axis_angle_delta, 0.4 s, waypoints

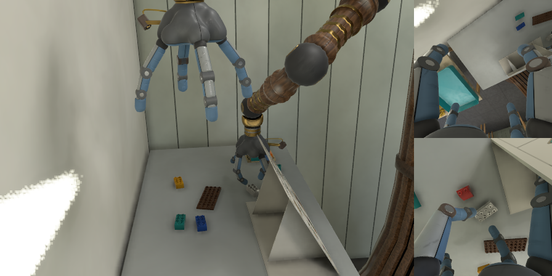R 439 -359 60, 0 0 -100, 98 19 0, 48, tips 0 -34 178, 143 0 161, 0 33 179, -144 0 159. L 773 153 551, 0 0 -100, 0 -100 0, 195, tips 0 110 179, 110 0 179, 0 -110 179, -110 0 179. Camera 964 912 769, -25 -90 -37, -96 28 -5

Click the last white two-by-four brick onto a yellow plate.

right position: 0.0 0.1 -3.3; gripper: 4.7; thumb: 0.0 0.0 0.0; index: 0.4 0.0 -0.4; middle: 0.0 0.1 -0.1; ring: -0.2 0.0 -0.2
left position: 0.0 0.0 0.0
